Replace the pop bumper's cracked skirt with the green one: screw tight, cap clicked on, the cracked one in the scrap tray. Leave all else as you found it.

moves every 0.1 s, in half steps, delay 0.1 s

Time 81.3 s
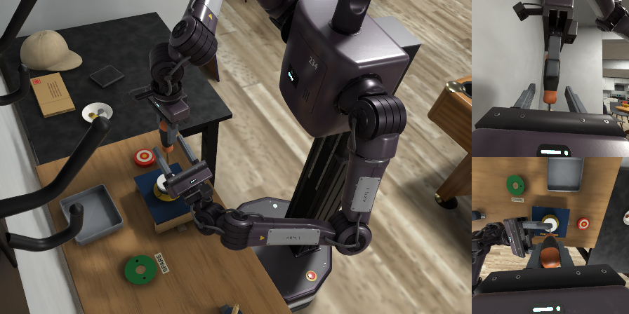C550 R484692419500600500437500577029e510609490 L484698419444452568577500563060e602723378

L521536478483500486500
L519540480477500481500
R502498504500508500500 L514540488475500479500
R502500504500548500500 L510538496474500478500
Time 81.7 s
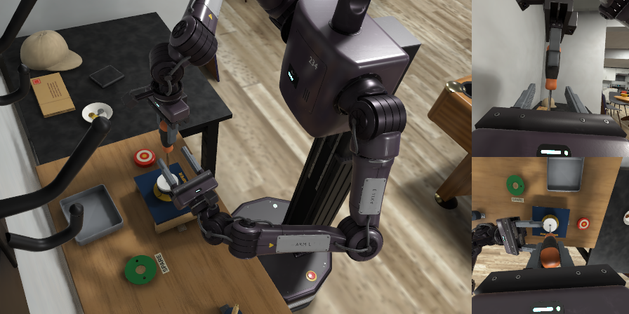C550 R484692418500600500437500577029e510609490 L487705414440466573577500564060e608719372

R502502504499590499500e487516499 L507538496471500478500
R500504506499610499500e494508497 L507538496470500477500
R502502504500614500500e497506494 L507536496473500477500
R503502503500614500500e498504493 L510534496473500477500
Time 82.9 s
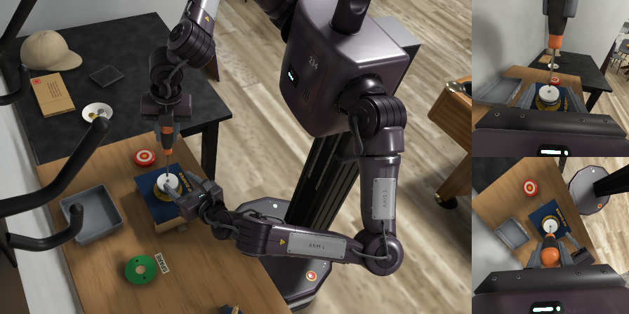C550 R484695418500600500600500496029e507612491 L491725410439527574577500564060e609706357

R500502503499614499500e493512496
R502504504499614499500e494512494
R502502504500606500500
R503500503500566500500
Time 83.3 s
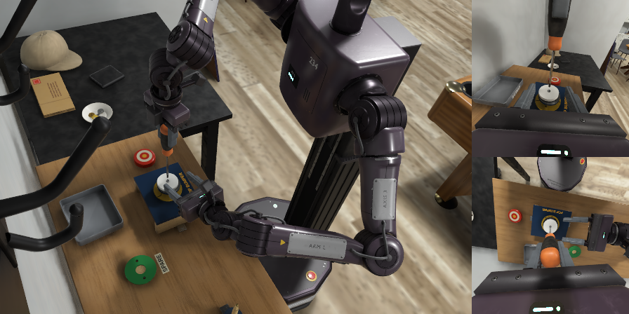C550 R484696418500600500562500422029e506613491 L491725410439527574577500564060e609706357

R503500503500524500500
hold
hold
hold
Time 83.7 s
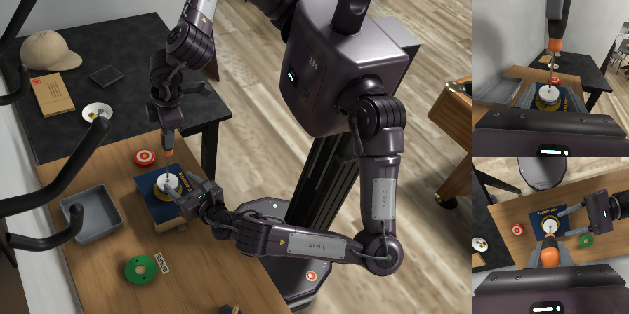C550 R484696418500600500536500407029e505615491 L491725410439527574577500564060e609706357

R502498504
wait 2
R500504503
R500510503499500499500
R501514501
R503516503499492501500e498502496
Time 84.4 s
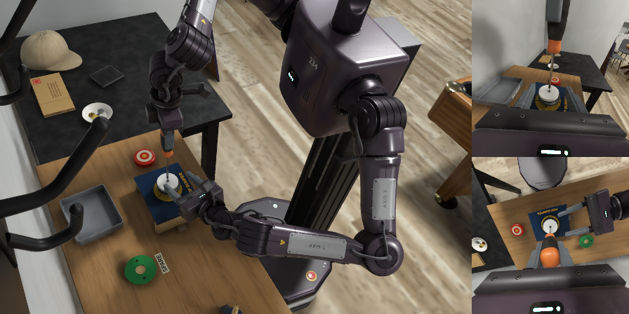C550 R484697418501600500537500407029e504616491 L491725410439527574577500564060e609706357

R502510504499450501500e508490494
R502502504500406500500e518482492 L503498503
R503502503500386500500
R503502503500380500500
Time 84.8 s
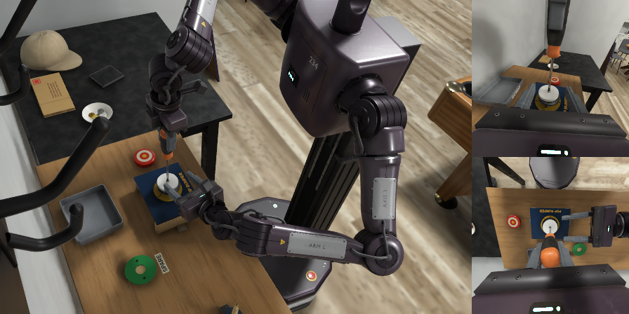C550 R484699418501600499567499426029e506614491 L491725410439527574577500564060e610706357

R503502503500380500500e528474488
R503502503500380500500
R503502503501380501500
R503502503500380500500
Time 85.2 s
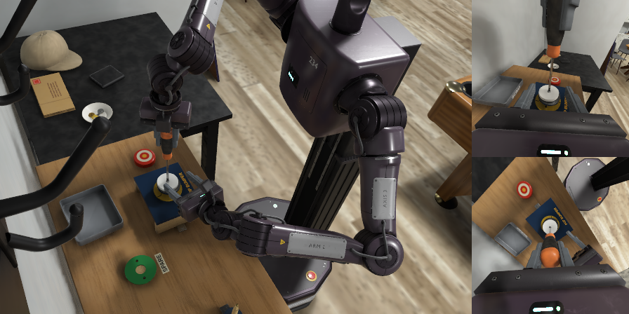C550 R484699418501600500600499506029e511608489 L491725410439527574577500564060e609706357

R502502504500380500500
R502502504499380501500
R502502504499382501500e511496491
R503502503501382501500e500504494
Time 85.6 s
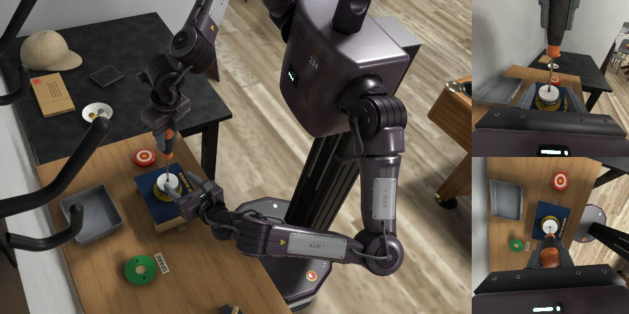C550 R484699418501600500557499582029e517603488 L491725410439527574577500564060e609706357

R500502503501382501500e494506494
R500502503500380500500e497504497
R502502504500380500500e500502497
R502502504499382501500e499504499
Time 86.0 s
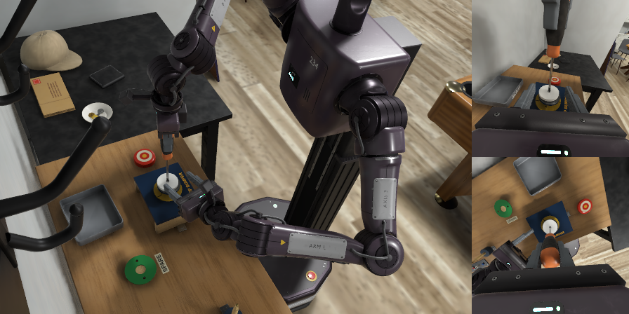C550 R484699418500600501471499596029e517603487 L491725410439527574577500564060e609706357

R502502504499382501500e499504499
R500502503500380500500e498502496
R500502503500380500500e498502496
R501502501500380500500e498504496
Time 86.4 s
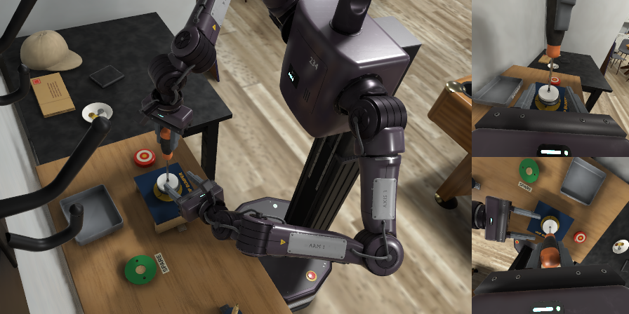C550 R484699418499600500407499537029e518603488 L491725410439527574577500564060e609706357

R503502503499380501500e500504497
R503502503499382501500e500502497
R500502503500382500500e498502496
R500502503500382500500e500502494
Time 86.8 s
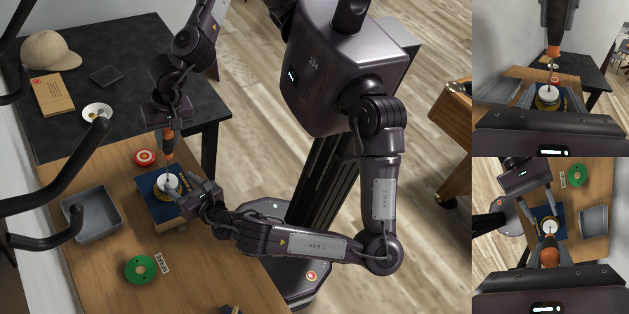C550 R484699418499600500413499451029e518602488 L491725410439527574577500564060e609706357

R500502503500382500500e503500494
R503502503500380500500
R503502503500380500500
R503502503500388500500
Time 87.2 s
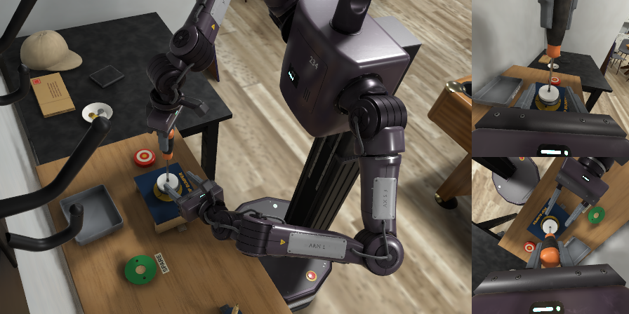C550 R484699418500600499484499401029e520601487 L491725410439527574577500564060e609706357

R503502503500430500500
hold
R503502503500496500500
hold
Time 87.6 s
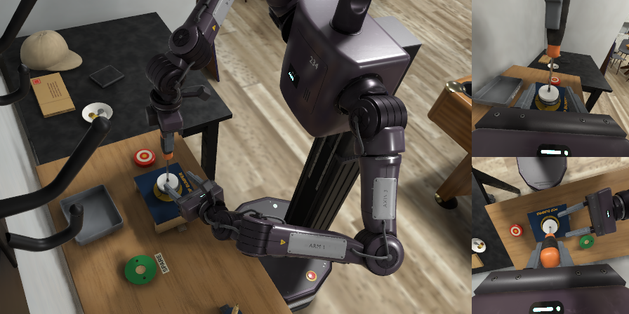C550 R484699418500600500537499407029e524599486 L491725410439527574577500564060e609706357

R502500504500502500500
R503494503500510500500
R503488503500522500500
R501488501500560500500
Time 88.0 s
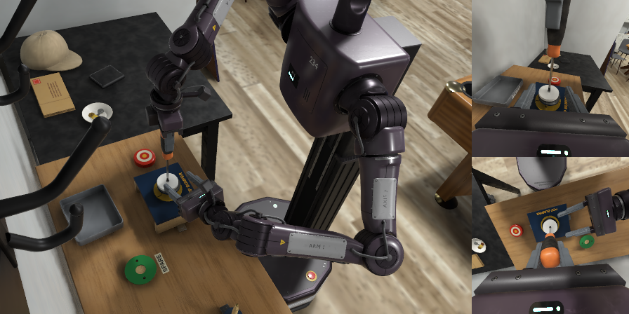C550 R484699418500600500534499406029e524599486 L491725410439527574577500564060e609706357

R500492503500598500500
R502498504500614500500e458526510
R502500504500616500500
R500498503500616500500
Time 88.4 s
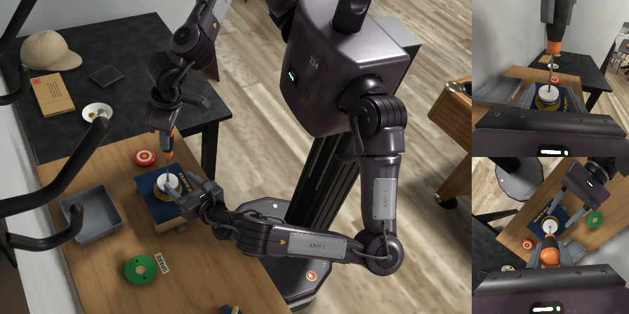C550 R484697418500600500472500404029e519602488 L491725410439527574577500564060e609706357

R503498503500616500500
R503498503499616501500
R502498504499616501500
R502498504499616499500
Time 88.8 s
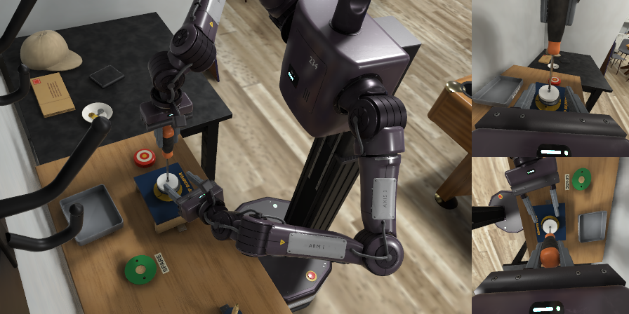C550 R484697418500600500408500461029e512607490 L491725410439527574577500564060e610706357

R500498503499618499500
R502500504500618500500
R503498503500616500500e490520493
R503498503500616500500e501506490
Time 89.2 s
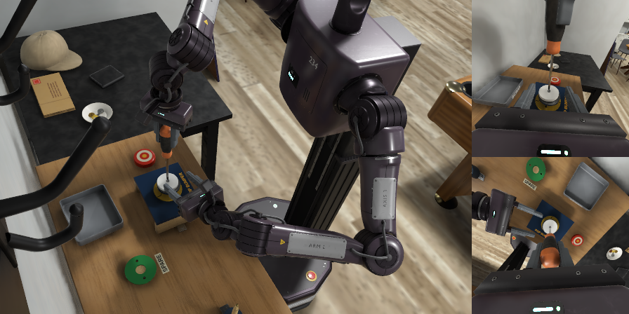C550 R484697418500600500412500547029e506613491 L491725410439527574577500564060e610706357

R503498503500616500500e504500490
R503498503500618500500e501504493
R502498504500618500500e500504494
R502500504499618499500e501500496
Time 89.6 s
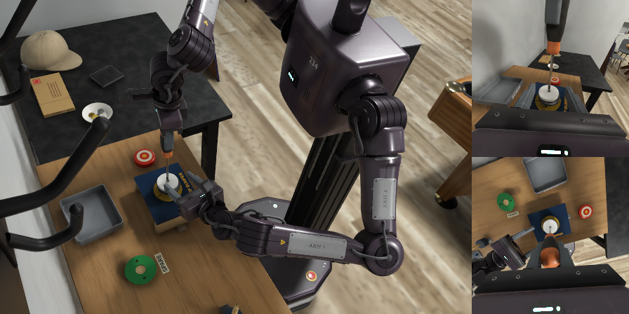C550 R484697418500600500480500598029e506613490 L491725410439527574577500564060e610706357

R502500504499616499500e501502496
R502498504500616500500e501504493
R503496503500618500500e498504493
R503498503500618500500e500504494
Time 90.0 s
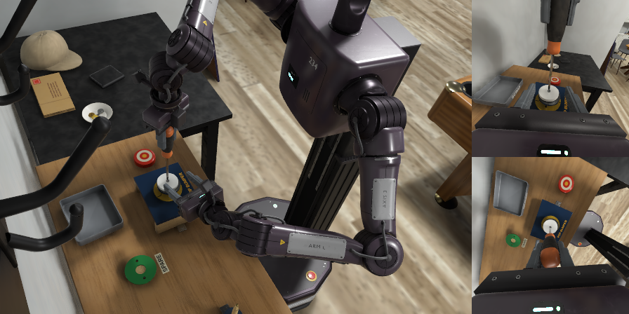C550 R484697418500600500563500578029e506613490 L491725410439527574577500564060e609706357

R502500504499618499500e501502493
R502498504499618499500e501502496
R502498504500616500500e498506496
R503498503500616500500e498506493
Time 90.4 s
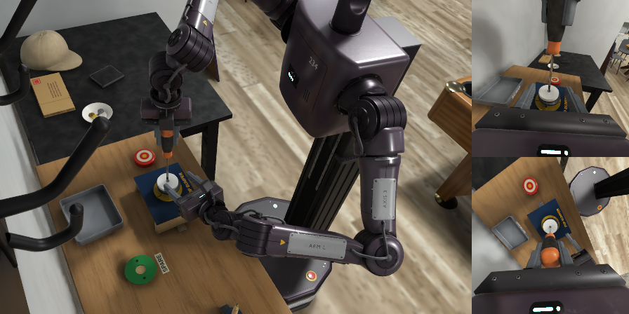C550 R484697418500600500600500499029e506613491 L491725410439527574577500564060e610706357

R503498503499618499500e500502494
R503498503499618499500e496508496
R502500504500610500500
R500508503500568500500
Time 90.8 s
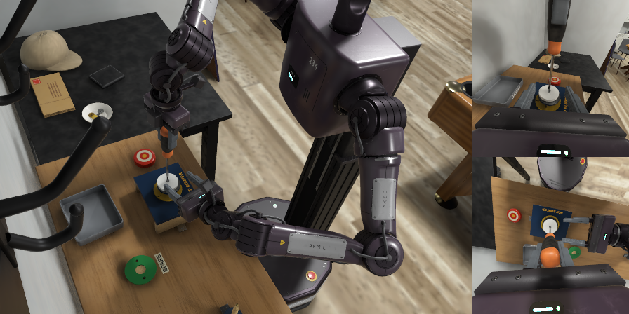C550 R484697418500600500563499422029e505614491 L491725410439527574577500564060e610706357

R500514503500514500500
R502510504500454500500e507492496
R503502503499406501500e517478494
R503504503499384501500
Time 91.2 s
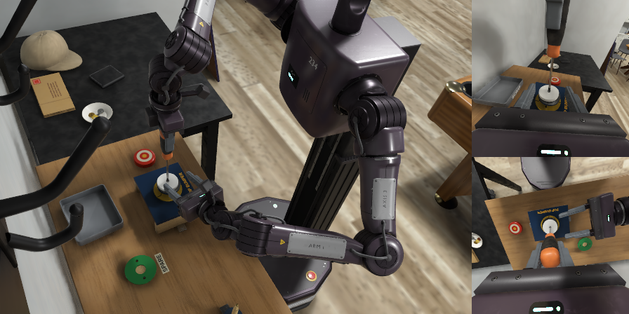C550 R484699418501600500550499414029e504616491 L491725410439527574577500564060e609706357

R503504503501380501500
R503504503501380501500
R502504504500380500500
R502502504500378500500
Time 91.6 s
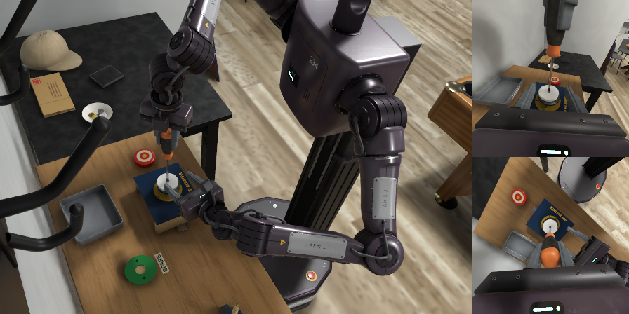C550 R484699418500600500599500483029e508611490 L491725410439527574577500564060e609706357

R502502504500378500500e531476488
R503504503499380501500
R503504503500380503500
R503504503500380503500
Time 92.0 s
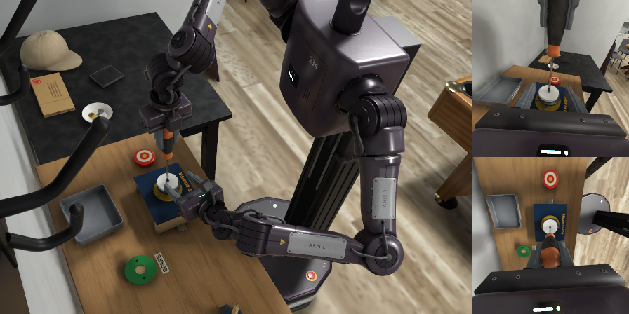C550 R484699418501600500574499567029e514605489 L491725410439527574577500564060e609706357

R500502503500380500500e510496493
R500502503500380500500e498504496
R500504503499380501500e496504499
R502504504499380501500e496504499
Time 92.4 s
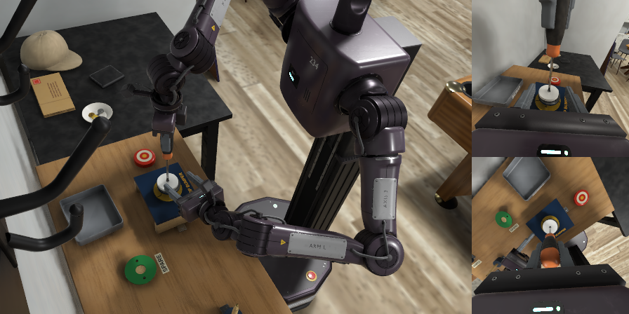C550 R484699418500600501494499600029e518603487 L491725410439527574577500564060e609706357

R502502504499380501500e496504499
R500504503499380501500e499504499
R500504503500380500500e497504497
R501504501499380501500e497504497
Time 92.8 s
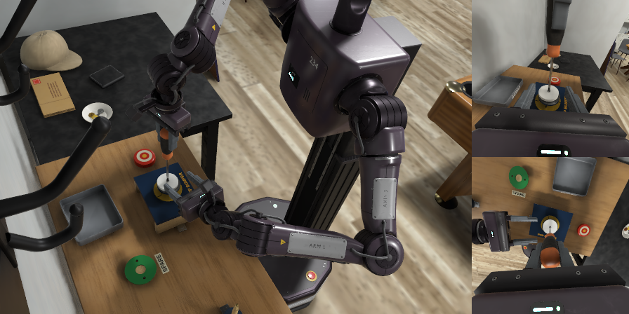C550 R484699418500600500418500558029e518603488 L491725410439527574577500564060e609706357

R503502503499380501500e499502499
R503502503499380501500e499502499
R500502503499380499500e497502497
R500502503499380499500e498504496
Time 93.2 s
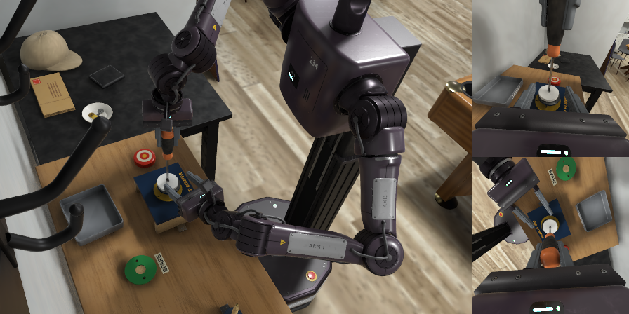C550 R484699418499600500404499472029e518603488 L491725410439527574577500564060e609706357

R503502503500380500500e497504497
R503502503499380501500e496504496
R503504503500380500500
R502504504500380500500
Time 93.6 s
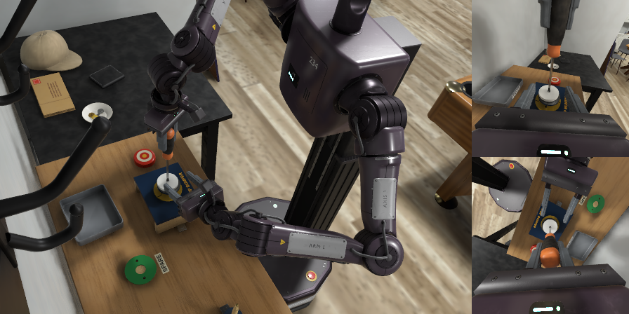C550 R484699418500600500462500408029e518602488 L491725410439527574577500564060e609706357

R503504503500388500500
R503504503500430500500
R503504503500474500500
R503504503500494500500
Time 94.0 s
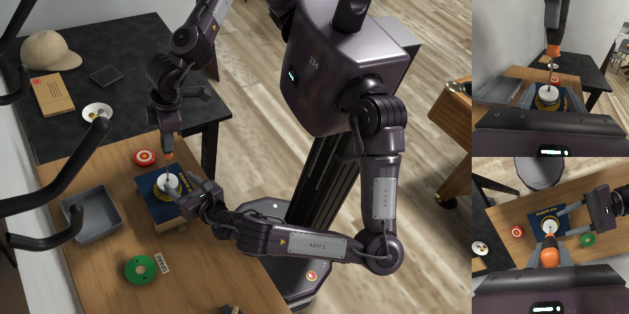C550 R484699418500600499534499406029e523600486 L491725410439527574577500564060e609706357

hold
R502502504
R502496504500508500500
R502488504500522500500
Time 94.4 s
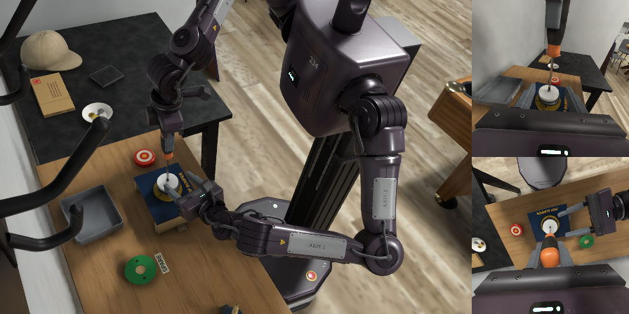C550 R484699418500600500537500407029e524600486 L491725410439527574577500564060e609706357

R502486504500560500500
R503492503500598500500
R502498504500614500500
R500500503500616500500
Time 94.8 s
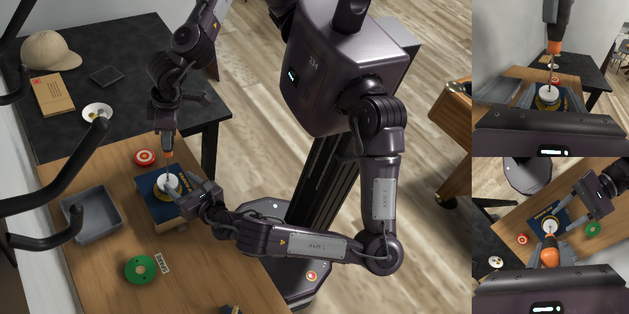C550 R484697418500600500494500400029e521600487 L491725410439527574577500564060e609706357

R500498503499616501500
R503498503499616501500
R503498503499618499500
R502498504499618499500
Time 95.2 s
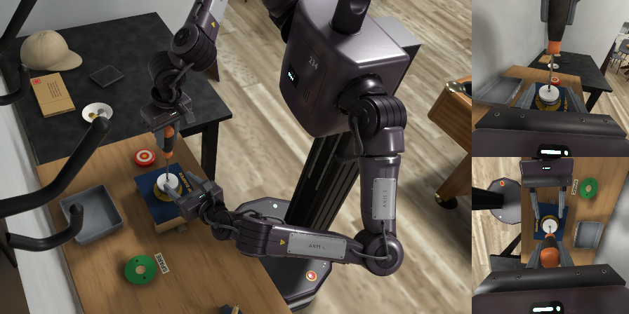C550 R484697418499600500419499441029e515605489 L491725410439527574577500564060e609706357

R502500504500616500500
R502500504500616500500
R503498503500616500500
R501498501500616500500e487522493
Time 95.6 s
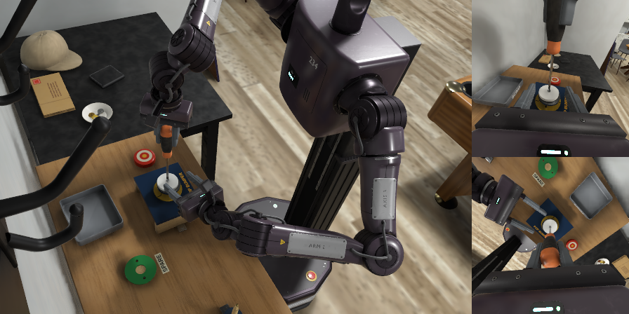C550 R484697418500600500403500526029e508611490 L491725410439527574577500564060e610706357

R502498504500616500500e496512493
R503498503500618500500e500504494
R503498503500618500500e500502494
R502500504500618500500e501502496
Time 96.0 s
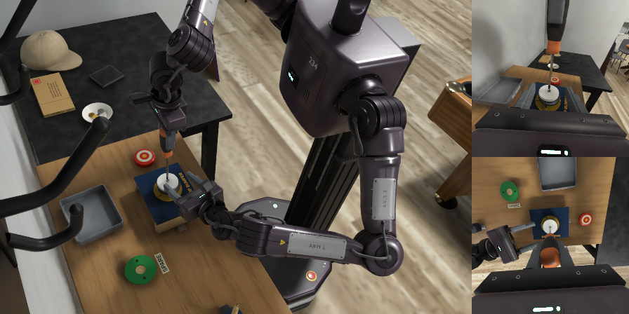C550 R484697418500600500459500591029e506613490 L491725410439527574577500564060e610706357

R502500504499618499500e501502496
R502498504499616499500e500504497
R502496504500616500500e500504494
R503498503500618500500e500502494
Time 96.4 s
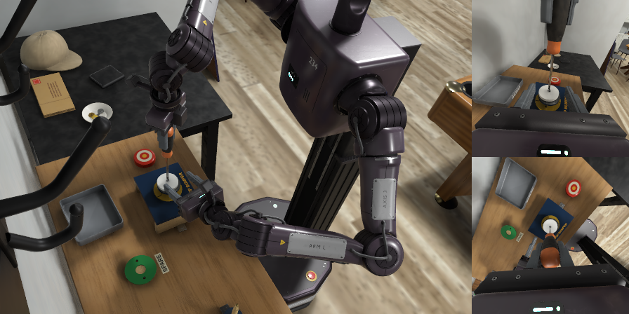C550 R484697418501600500545500589029e506613491 L491725410439527574577500564060e609706357

R503498503500618500500e500502494
R502500504500616500500e498506496
R500500503499616499500e498504496
R503498503499618499500e501502496
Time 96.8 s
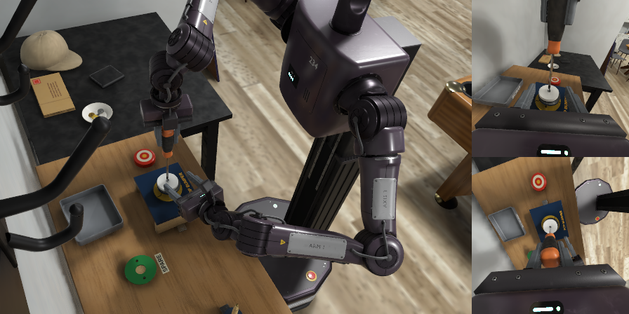C550 R484697418500600500598500522029e506614491 L491725410439527574577500564060e610706357

R503498503500618500500e503502494
R503498503500618500500e496510493
R500498503500618500500
R502500504499608499500
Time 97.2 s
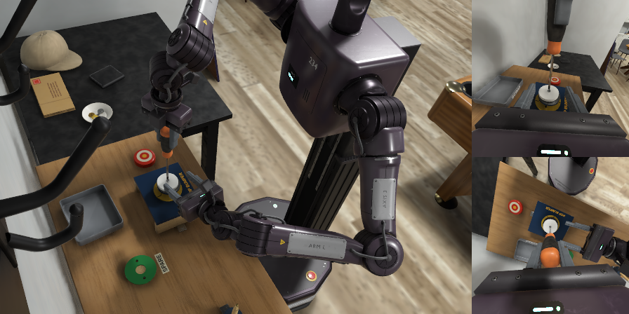C550 R484697418500600500578500438029e505614491 L491725410439527574577500564060e610706357

R502508504499568499500
R502512504500516500500
R503508503500454500500
R503504503499406501500
